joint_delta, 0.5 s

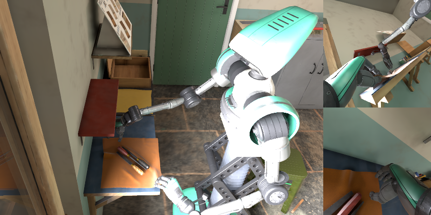R joints 36 10 -37 72 -5 -74 59, 601 -124 42, 4 0 -100, 91 -42 3, 46, tips 15 16 124, 21 77 125, 4 77 125, -13 77 121, -27 79 109. L joints -19 12 3 88 131 -62 -123, 368 134 30, 59 -68 -43, -28 33 -90, 0, tips 14 -40 125, 21 -50 126, 4 -48 126, -13 -47 122, -28 -49 110. Torso joints 365. Base. Camera 488 904 1063, -9 -78 -62, -100 6 7

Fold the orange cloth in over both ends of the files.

R545473510379520557480500t500500500i500500500m500500500r500500500l500500500 Lt505468484i498519491m501510494r500499500l500499500 B500500500
